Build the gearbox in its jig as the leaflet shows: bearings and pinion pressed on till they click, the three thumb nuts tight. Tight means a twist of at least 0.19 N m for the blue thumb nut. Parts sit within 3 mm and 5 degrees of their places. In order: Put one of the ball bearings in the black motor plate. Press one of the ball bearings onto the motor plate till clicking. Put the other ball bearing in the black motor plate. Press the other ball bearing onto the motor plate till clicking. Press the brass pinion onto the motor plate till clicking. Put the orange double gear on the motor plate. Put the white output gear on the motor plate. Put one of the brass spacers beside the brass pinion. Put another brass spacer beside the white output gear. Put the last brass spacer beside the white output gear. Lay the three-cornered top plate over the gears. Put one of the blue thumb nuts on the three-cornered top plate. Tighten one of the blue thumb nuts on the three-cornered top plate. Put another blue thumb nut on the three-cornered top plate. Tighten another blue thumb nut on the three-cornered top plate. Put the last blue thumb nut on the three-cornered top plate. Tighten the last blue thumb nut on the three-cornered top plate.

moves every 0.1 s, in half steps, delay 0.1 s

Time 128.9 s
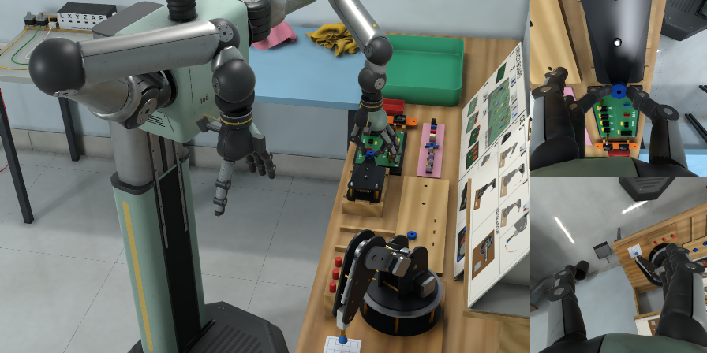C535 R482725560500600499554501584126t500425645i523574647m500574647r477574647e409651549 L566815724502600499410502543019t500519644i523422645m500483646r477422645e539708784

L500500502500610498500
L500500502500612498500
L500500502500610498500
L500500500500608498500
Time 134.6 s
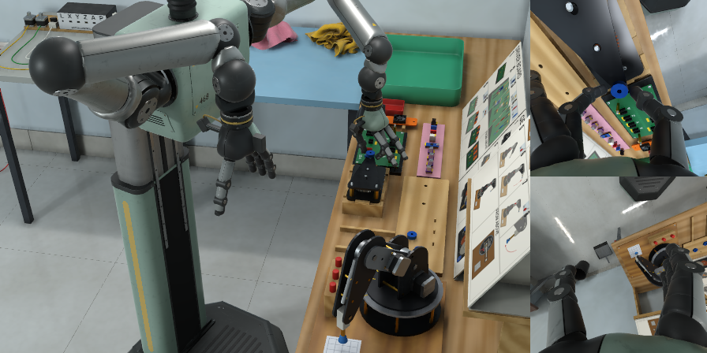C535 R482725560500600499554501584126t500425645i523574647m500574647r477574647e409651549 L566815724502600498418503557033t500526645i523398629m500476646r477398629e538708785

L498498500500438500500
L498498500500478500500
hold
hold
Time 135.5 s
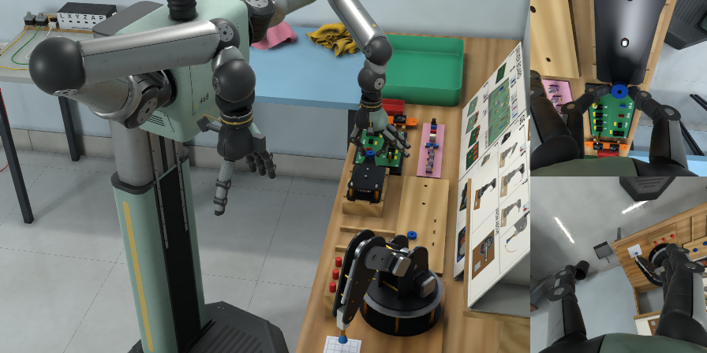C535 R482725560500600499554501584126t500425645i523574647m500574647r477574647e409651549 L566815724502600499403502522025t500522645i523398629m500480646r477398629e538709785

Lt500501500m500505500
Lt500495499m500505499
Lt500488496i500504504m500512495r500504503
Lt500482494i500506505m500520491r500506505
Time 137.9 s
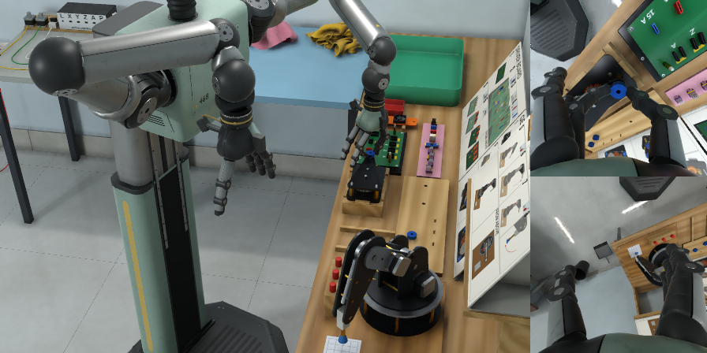C535 R482725560500600499554501584126t500425645i523574647m500574647r477574647e409651549 L565815724497600499592503540019t500519645i523421645m500482646r477422645e539709784

L500498500500608498500
L500498500500608498500
L500498500502608498500
L500498500502608498500
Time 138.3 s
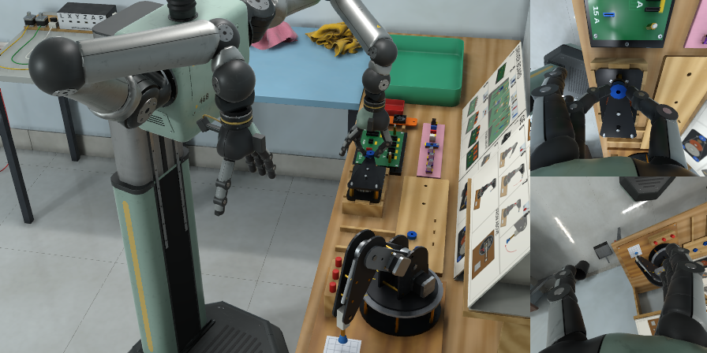C535 R482725560500600499554501584126t500425645i523574647m500574647r477574647e409651549 L565815724497600501591503460019t500519645i523421645m500482646r477422645e540710783

L500498500500608498500
L500498500500608498500e504494500
L500498500500608498500
L500498500500608498500
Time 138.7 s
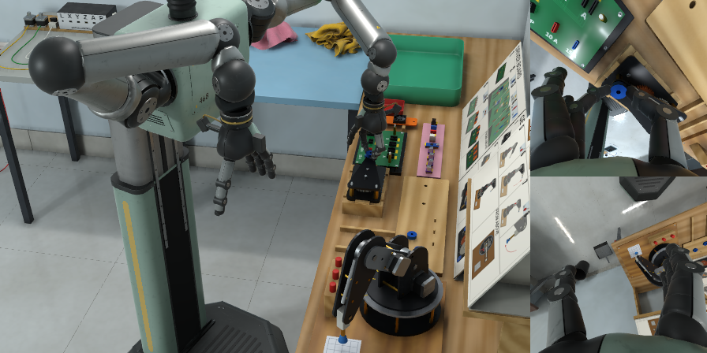C535 R482725560500600499554501584126t500425645i523574647m500574647r477574647e409651549 L565815724499600503532503405019t500519645i523421645m500482646r477422645e541710782

L500498500500608498500
L500498500500602498500
L500498500498564498500
hold
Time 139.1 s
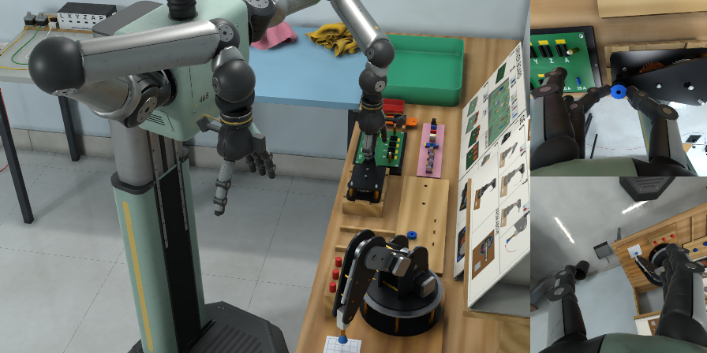C535 R482725560500600499554501584126t500425645i523574647m500574647r477574647e409650549 L565815724501600503459503409019t500519645i523421645m500483646r477422645e540710783

hold
L500498500500500500500
hold
Lt500488496i500501500m500518493
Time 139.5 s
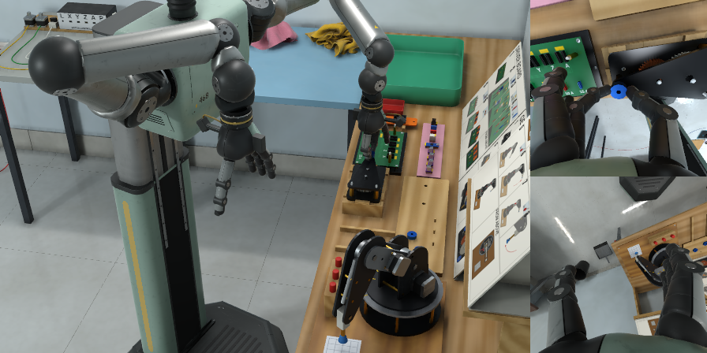C535 R482725560500600499554501584126t500425645i523574647m500574647r477574647e409650549 L565815724501600502455503411019t500519645i523421645m500483646r477422645e540710783

L500498500500496498500t500496499m500507498
Lt500501500i500499500m500499500
Li500499500
L500500498500494500500m500499500
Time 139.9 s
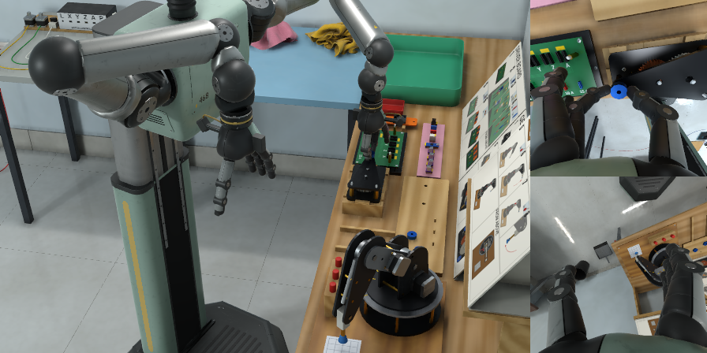C535 R482725560500600499554501584126t500425645i523574647m500574647r477574647e409650549 L565815724502600502456503410022t500521645i523421645m500481647r477422645e540709783

L500500498500456502500t500500499m500499500
L498498500500414502500t500503500m500498500
L498498500500394500500t500505500i500492496m500494500r500492496
L498498502500390500500i500487492r500486492
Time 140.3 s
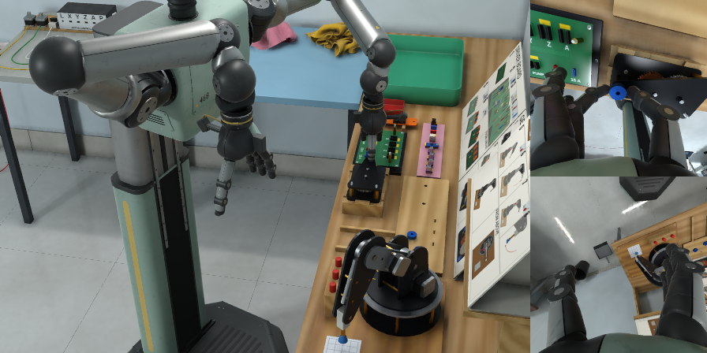C535 R482725560500600499554501584126t500425645i523574647m500574647r477574647e409650549 L566815724500600503498503400025t500522645i523421645m500479647r477422645e540710782

L496498502498392502500i500483489m500497500r500486492
L498498500498392502500i500485489r500487491
L498498500500392502500i500489491r500488491
L498498500500390502500i500493494
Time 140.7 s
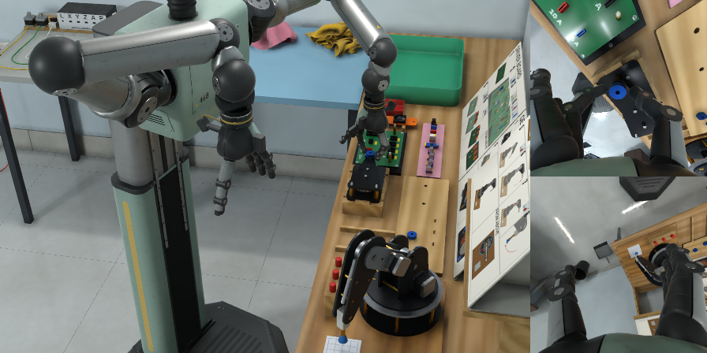C535 R482725560500600499554501584126t500425645i523574647m500574647r477574647e409650549 L566815724498600502572503431033t500526645i523403634m500475647r477406636e540710783

L498498500500392500500i500496497r500494495
L498498502500392500500
L498498500500392502500i500499499
L498498500500392502500r500499499
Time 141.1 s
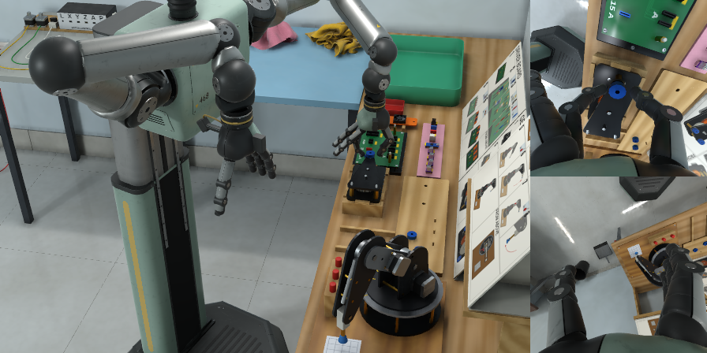C535 R482725560500600499554501584126t500425645i523574647m500574647r477574647e409650549 L566815724497600500600503507033t500526645i523398629m500475647r477398630e539710783

L498500500500392502500
L498500500500392500500
L498498500500392500500
L496496500498392502500
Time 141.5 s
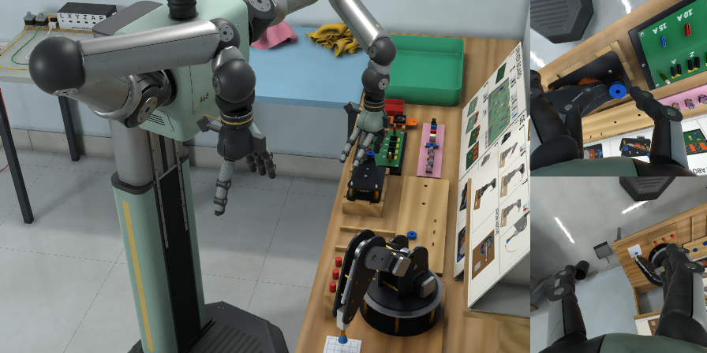C535 R482725560500600499554501584126t500425645i523574647m500574647r477574647e409650549 L566816724498600498563502578033t500526645i523398629m500475647r477398629e539709784

L496498502498390502500
L498498500500392500500
L498498498500392500500
L498498500498392502500
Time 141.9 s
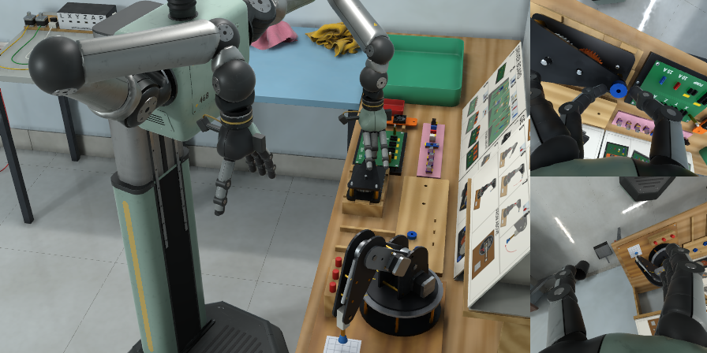C535 R482725560500600499554501584126t500425645i523574647m500574647r477574647e409650549 L566815724500600497485503599033t500526645i523398629m500475647r477398629e538708785

L498498500498392502500
L496498500500390502500
L496498500500392502500
L498498498500402500500
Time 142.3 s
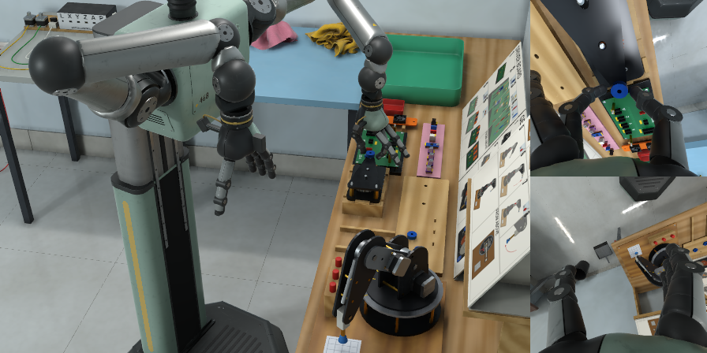C535 R482725560500600499554501584126t500425645i523574647m500574647r477574647e409650549 L566815724502600498417502555033t500526645i523398629m500475647r477398629e537708785

L498500498500438500500
L498500500500478500500
L498498500500496500500
hold
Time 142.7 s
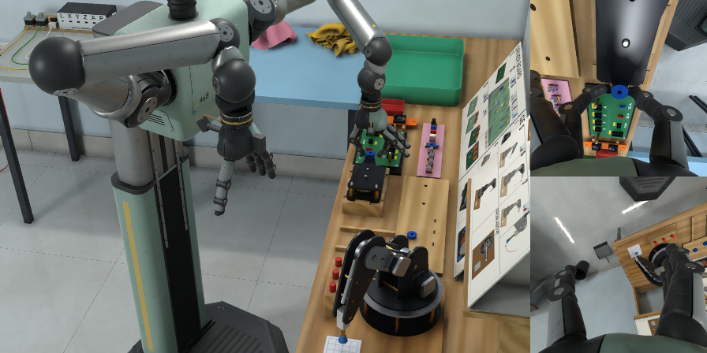C535 R482725560500600499554501584126t500425645i523574647m500574647r477574647e409650549 L566816724502600499402503520033t500526645i523398629m500475647r477398629e538709785

hold
Lt500498500m500502500
L498496500t500495500m500506500
hold
Lt500495500m500506500
Lt500495500m500506500
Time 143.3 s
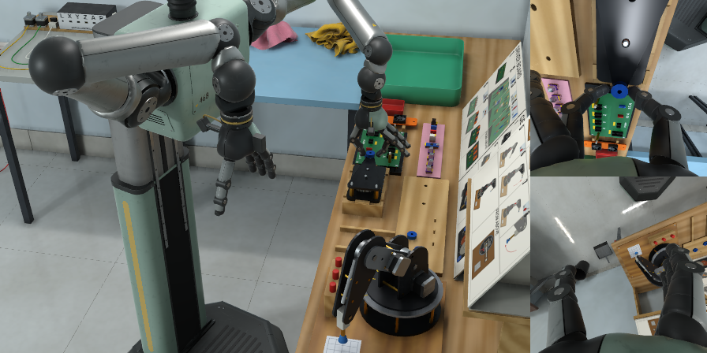C535 R482725560500600499554501584126t500425645i523574647m500574647r477574647e409650549 L566815724502600499402503520026t500523645i523398629m500479647r477398629e538709785

L498498500500508500500t500498499i500500501m500504498
L498498500500546498500t500493498i500501502m500511496r500504503
L498500500500586498500t500488495i500505504m500519491r500506505
L498498500500606498500t500484494i500506505m500522490r500506505
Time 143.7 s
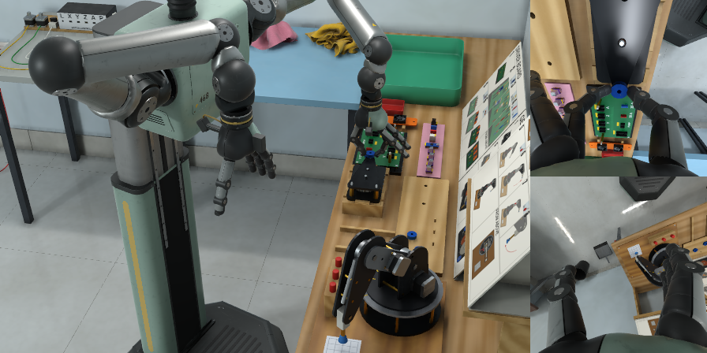C535 R482725560500600499554501584126t500425645i523574647m500574647r477574647e409650549 L565815724502600498410503543020t500521645i523397629m500483646r477399630e537708785

L498498502500608498500t500485494i500509507r500506505
L498498502502610498500t500484494i500506505m500522490r500506505
L500498502502610498500i500504503r500507505
L500498500500608500500r500507504
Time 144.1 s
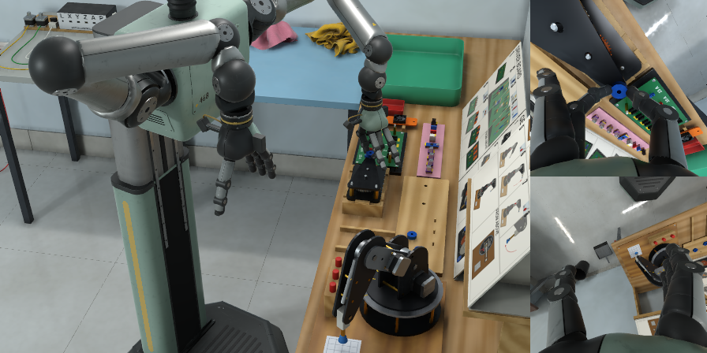C535 R482725560500600499554501584126t500425645i523574647m500574647r477574647e409650549 L565815724501600497461503592018t500520644i523409639m500484646r477405636e537708785

L500498500500608498500r500507504
L500498500500610498500i500501501r500507504
L500498500502606498500r500507504
L500498500502608498500m500523490r500507504
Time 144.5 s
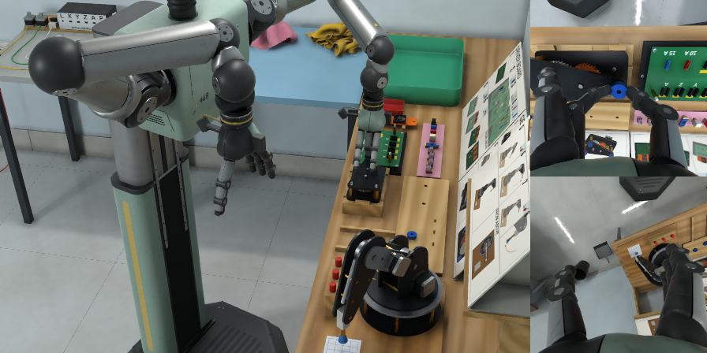C535 R482725560500600499554501584126t500425645i523574647m500574647r477574647e409650549 L565815724498600497541503591018t500519644i523410640m500484646r477414641e538709785

L500498500500610498500r500506503
L500498500500610498500
L500498500500608498500
L500498500500606498500
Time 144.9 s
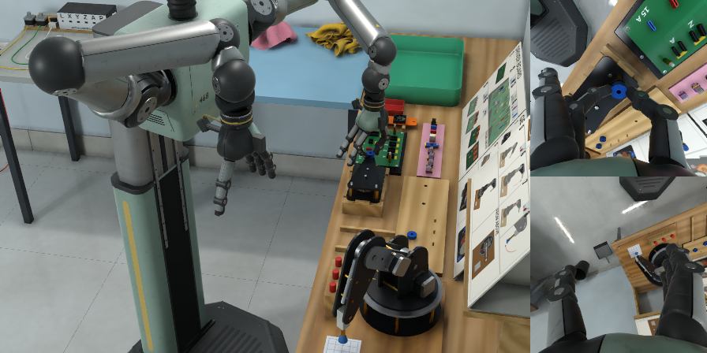C535 R482725560500600499554501584126t500425645i523574647m500574647r477574647e409650549 L565815724497600499595503531018t500519644i523411640m500483646r477421645e539710784

L500498498502606498500
L500498498502608498500
L500498498500610498500
L500498498500608498500
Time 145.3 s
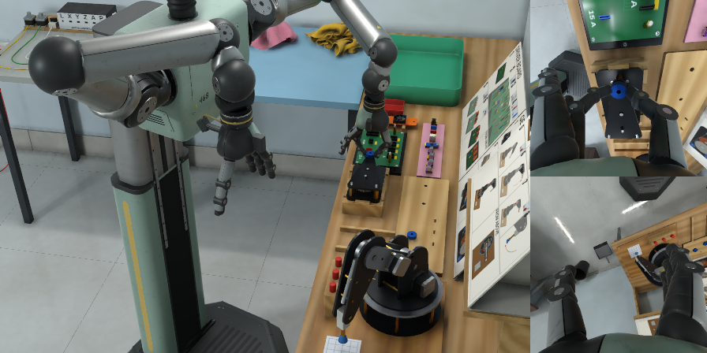C535 R482725560500600499554501584126t500425645i523574647m500574647r477574647e409650549 L565815724497600502588504452018t500519644i523411640m500483646r477421645e540712783

L500498498500610498500
L500498498500610498500
L500498498498608498500
L500498498498608498500
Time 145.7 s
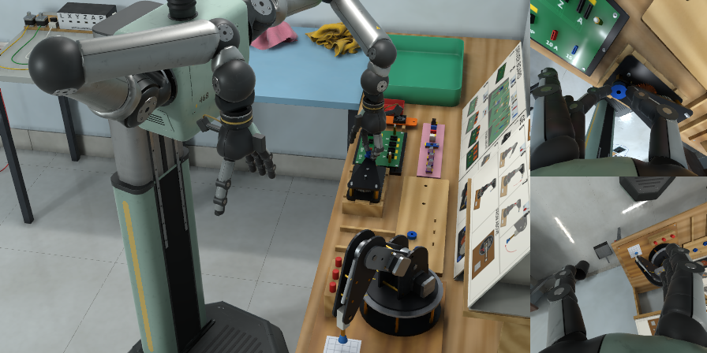C535 R482725560500600499554501584126t500425645i523574647m500574647r477574647e409650549 L565816724499600503524503403018t500519644i523411640m500483646r477421645e540712783

L500498498500600498500
L498498498500564498500
hold
hold
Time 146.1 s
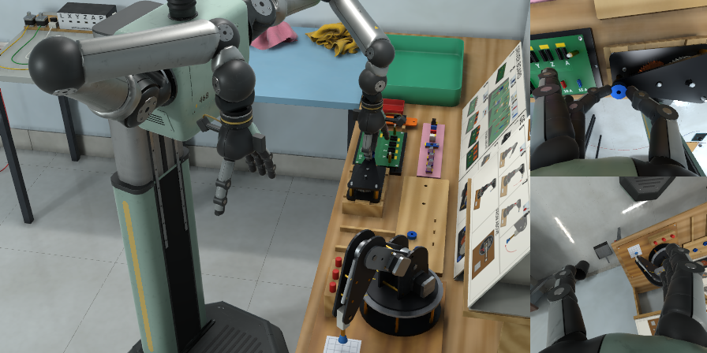C535 R482725560500600499554501584126t500425645i523574647m500574647r477574647e409650549 L565816724501600503457503410018t500519644i523411640m500483646r477421645e539711783

hold
Lt500492498m500512496
L500498498500496500500t500499500m500501500
L500498498500498500500t500501500m500499500
L500498498498494500500
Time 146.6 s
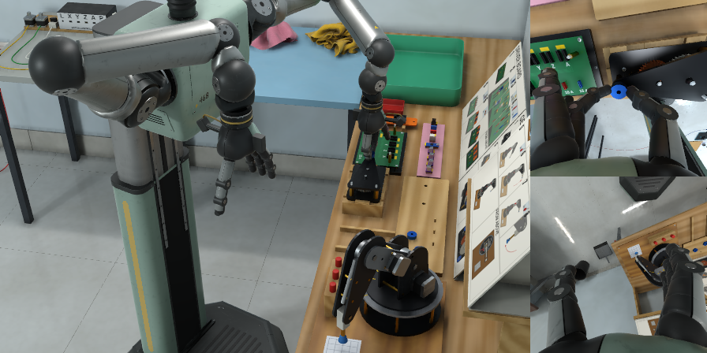C535 R482725560500600499554501584126t500425645i523574647m500574647r477574647e409650549 L565815724501600503457503410021t500520645i523411640m500482647r477421645e539711783

L498500500498456500500t500501500m500500499
L498500500500414500500t500501500m500500499
L498498500500396500500t500505500i500499499m500496500r500498499
L498498500500392502500t500506500i500493495m500495500r500488493
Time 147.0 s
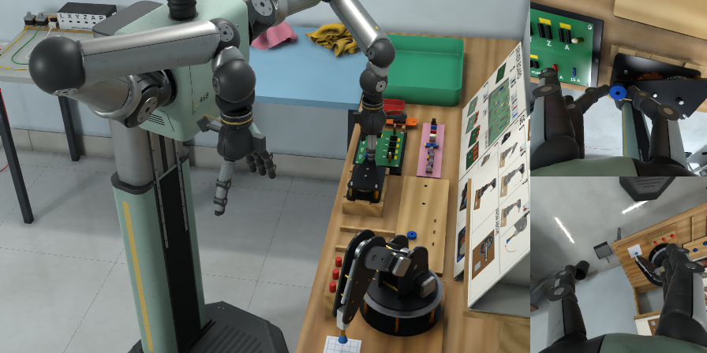C535 R482725560500600499554501584126t500425645i523574647m500574647r477574647e409650549 L566816724501600503499503400024t500521645i523411640m500480646r477421645e539712783

L496498500500392502500t500504500i500492494m500495500r500484491
L496498500500390500500i500491493m500497500r500484490
L498498502500390500500m500499500r500487491
L500498500500392502500r500491493
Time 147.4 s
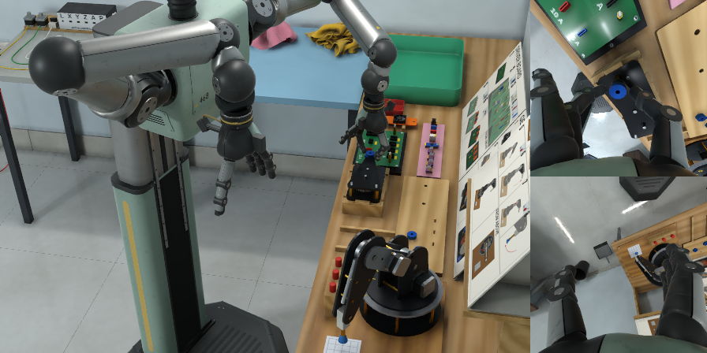C535 R482725560500600499554501584126t500425645i523574647m500574647r477574647e409650549 L565816724498600502573503432033t500526645i523405635m500475646r477406636e540712783

L498498500498392502500m500501500r500494495
L498500500500392500500i500496497
L498498502500390500500
L498498500500392500500i500496497r500499499
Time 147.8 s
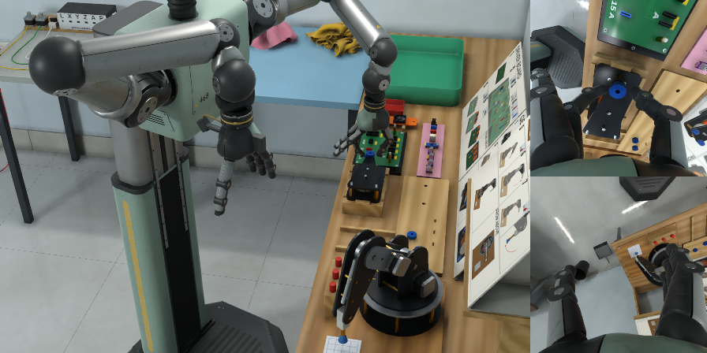C535 R482725560500600499554501584126t500425645i523574647m500574647r477574647e409650549 L566816724497600500600503508033t500526645i523403634m500475646r477398630e539712783

L498498500500394502500i500496496
L498498500498392502500
L498498500498390500500i500496497
L496498500500394500500i500498498
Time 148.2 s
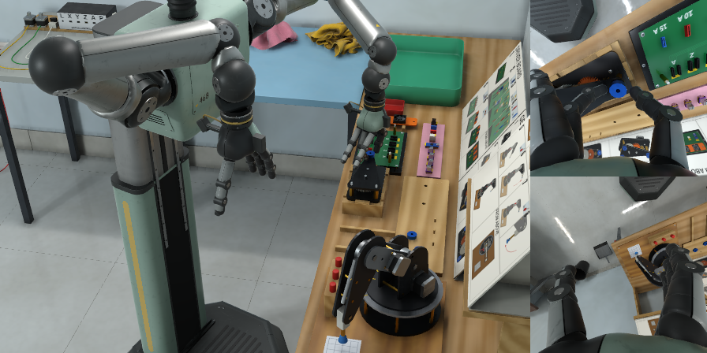C535 R482725560500600499554501584126t500425645i523574647m500574647r477574647e409650549 L566816724498600498562503579033t500526645i523401633m500476646r477398629e538710784

L496498500500392502500i500496496
L498498500498392502500i500498498
L498498500498392500500
L498498500500390500500
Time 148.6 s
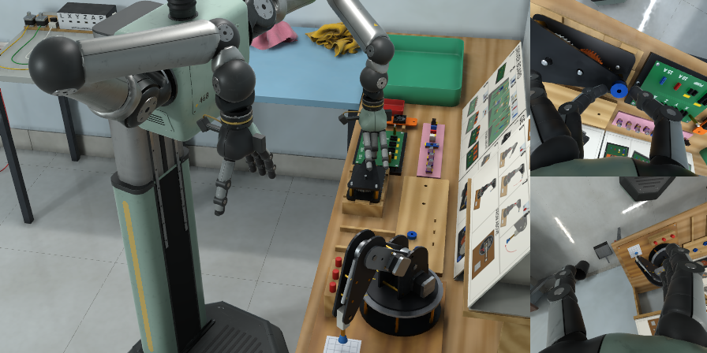C535 R482725560500600499554501584126t500425645i523574647m500574647r477574647e409650549 L566816724500600497484503599033t500526645i523398629m500476646r477398629e537709785

L498498500500392502500
L496498498498392502500
L496498498500392500500
L498498500500398500500
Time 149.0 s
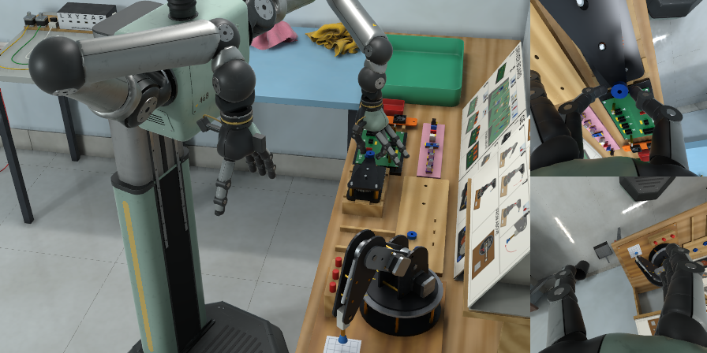C535 R482725560500600499554501584126t500425645i523574647m500574647r477574647e409650549 L565816724502600498416503555033t500526645i523397629m500476646r477398629e537709785

L498498500500438500500
hold
L498500500500498500500
hold
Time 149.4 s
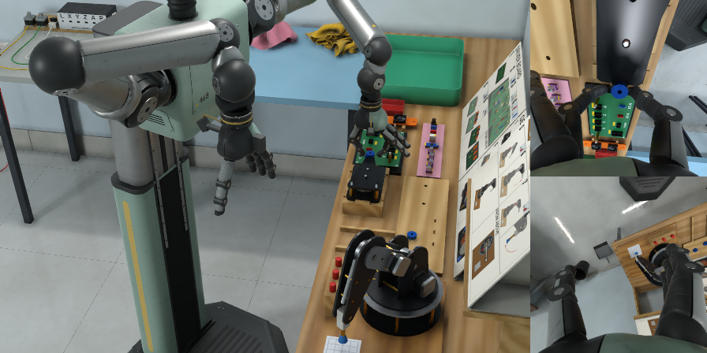C535 R482725560500600499554501584126t500425645i523574647m500574647r477574647e409650549 L566816724503600499402503520033t500526645i523397629m500476646r477398629e538710785

Lt500498500m500501500
L496498500t500495500m500505500
Lm500508500
Lt500495500m500504500
Lt500499500m500505500
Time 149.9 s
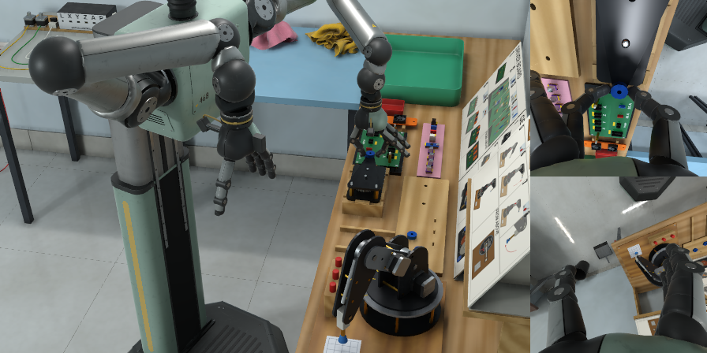C535 R482725560500600499554501584126t500425645i523574647m500574647r477574647e409650549 L565816724503600499402503520024t500522645i523397629m500481646r477398629e537710785

L498498500t500499500m500501500
Lt500493498i500503503m500510497r500502502
Lt500487495i500506505m500518492r500506505
Lt500483493i500506505m500523489
Li500506505m500522490r500506505
Lt500484494i500506505m500522490r500506505
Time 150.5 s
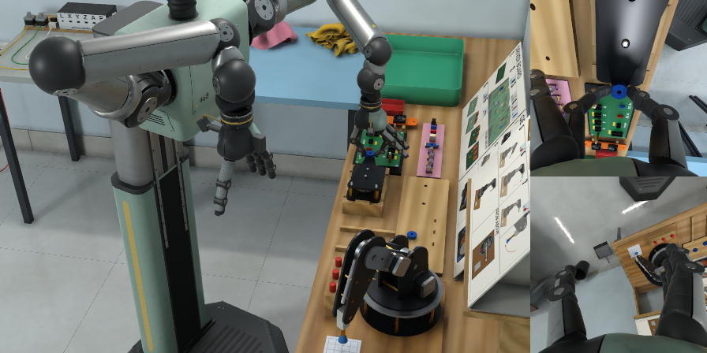C535 R482725560500600499554501584126t500425645i523574647m500574647r477574647e409650549 L565816724503600499402503520019t500520645i523402633m500483646r477402633e537710785

Li500506505r500507505
L498496500500506500500i500507505r500507505
L498496500500546500500r500506504
L498496500500588500500r500506504
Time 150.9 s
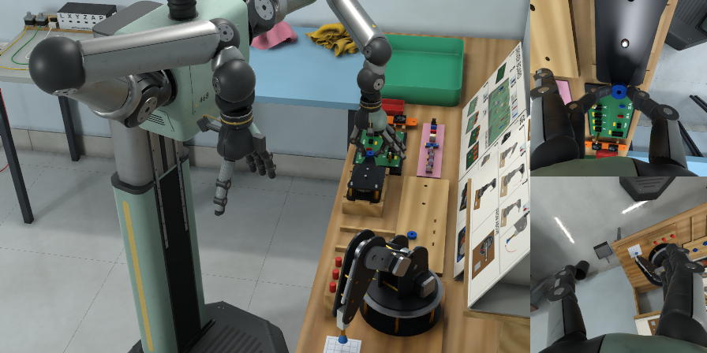C535 R482725560500600499554501584126t500425645i523574647m500574647r477574647e409650549 L565816724503600499403503522019t500520644i523408638m500483646r477409639e537710785

L498496500500606498500i500502501
L498496500500606498500i500503501
L498496500500608498500
L498498500500608498500i500504502m500523490
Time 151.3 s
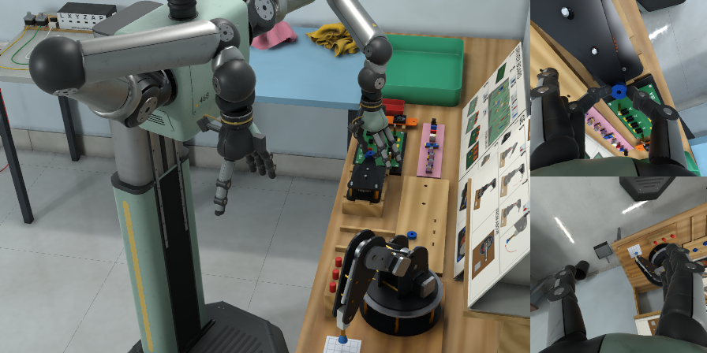C535 R482725560500600499554501584126t500425645i523574647m500574647r477574647e409650549 L565816724501600497443503582019t500520644i523413641m500483646r477415642e537709785

L500496502500608498500i500506503
L500496500502608498500
L500498500502608498500
L500498500500608498500i500504502
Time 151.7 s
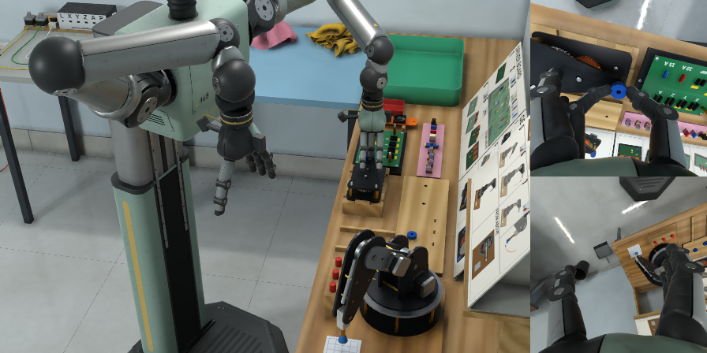C535 R482725560500600499554501584126t500425645i523574647m500574647r477574647e409650549 L565816724499600497521503598019t500519644i523418643m500483646r477415642e537710785

L500498500500610498500
L500498500502610498500
L500498500502610498500
L500498500500608498500e509502493
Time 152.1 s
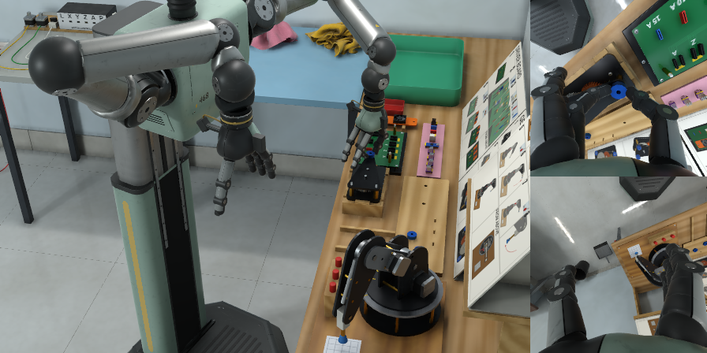C535 R482725560500600499554501584126t500425645i523574647m500574647r477574647e409650549 L565816724497600499591503541019t500519644i523422645m500483646r477415642e538712784

L500498500500608498500
L498496498500606498500
L498498498502610498500
L498498500502610498500
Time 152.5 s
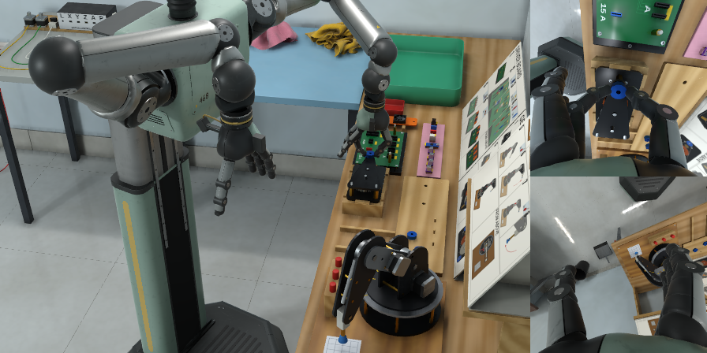C535 R482725560500600499554501584126t500425645i523574647m500574647r477574647e409651549 L565816724497600501596503471019t500519644i523422645m500483646r477415642e539711783

L498498500500608498500
L498498498500608498500
L498498498500608498500
L498498500500610498500
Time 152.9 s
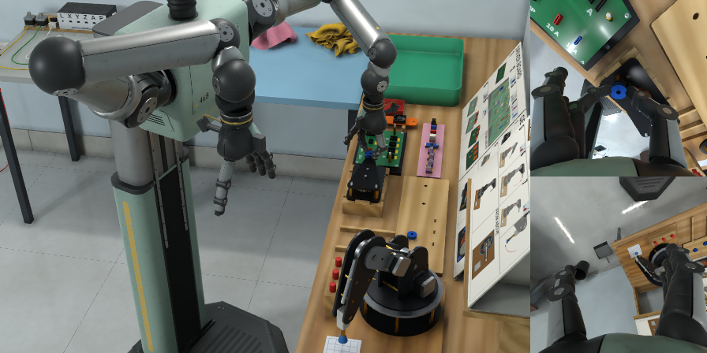C535 R482725560500600499554501584126t500425645i523574647m500574647r477574647e409650549 L565816724499600503543503410019t500519644i523422645m500483646r477415642e540712783

L498498500500610498500
L498498500500600498500
L498498500500562500500
hold
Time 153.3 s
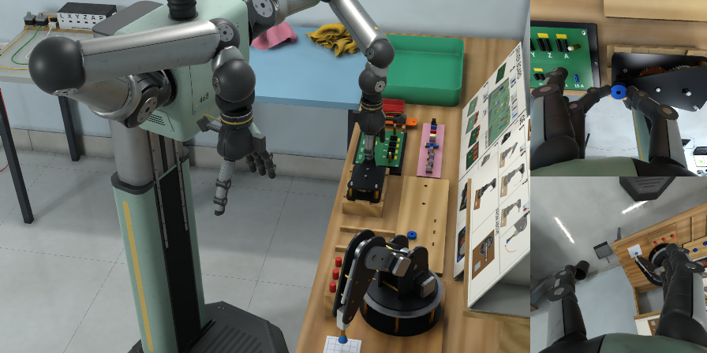C535 R482725560500600499554501584126t500425645i523574647m500574647r477574647e409651549 L565816724501600502464503407019t500519644i523422645m500483646r477415642e539711783

hold
hold
Lt500493498m500512496
L498498500500498500500t500499500m500501500
Lt500501500m500499500
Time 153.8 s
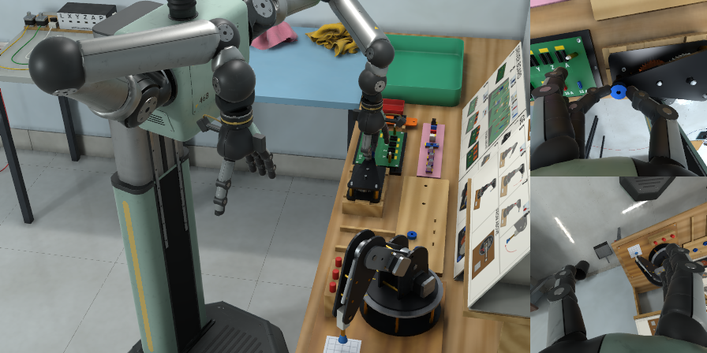C535 R482725560500600499554501584126t500425645i523574647m500574647r477574647e409651549 L565816724501600502456503410019t500519645i523422645m500483646r477415642e539712783

L498498500500494500500
L498498500500456500500t500501500m500500499
L498498500500414500500m500499500
L498500500498396500500t500504500i500498499m500496500r500499499
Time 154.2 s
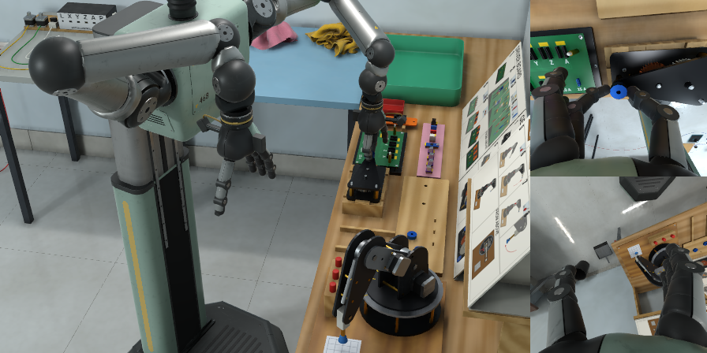C535 R482725560500600499554501584126t500425645i523574647m500574647r477574647e409651549 L565816724501600503470503405023t500521645i523422645m500481646r477415642e539712783

L498500500498392500500t500506499i500487493m500495500r500491494
L498498500500390502500t500504500i500484491r500490493
L498498500500390502500i500485491m500498500r500489492
L498498500500392500500i500488491r500490493
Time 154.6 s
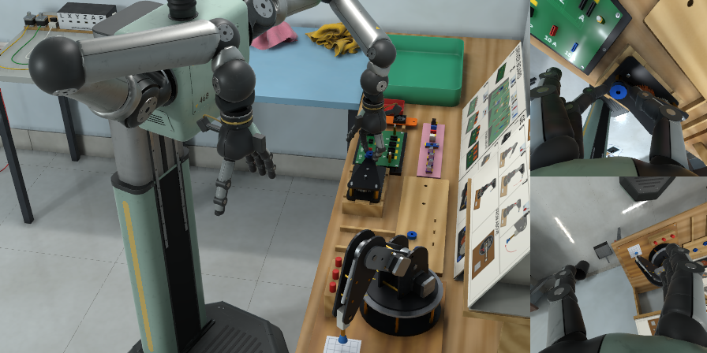C535 R482725560500600499554501584126t500425645i523574647m500574647r477574647e409651549 L565816724499600502549503413032t500526645i523412640m500476646r477409638e539712783

L498498500500394500500i500490492r500492493
L498498500500392502500
L498498502500392502500r500497498
L498498502500392500500r500498498
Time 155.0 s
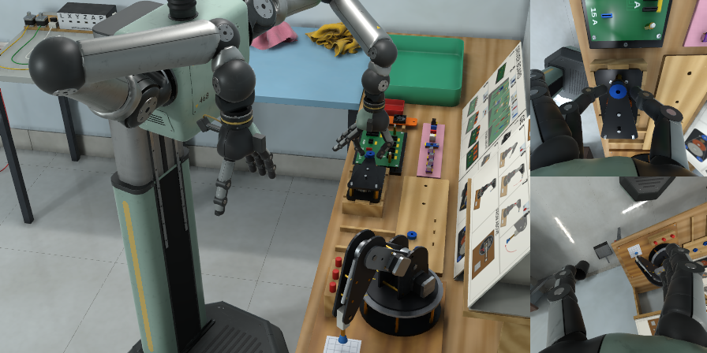C535 R482725560500600499554501584126t500425645i523574647m500574647r477574647e409651549 L565816724497600501597503477033t500526645i523399631m500476646r477401632e539712783

L498498500498392500500i500499499r500496496
L498498500498392500500r500498498
L498498500500390502500
L496498500500392502500
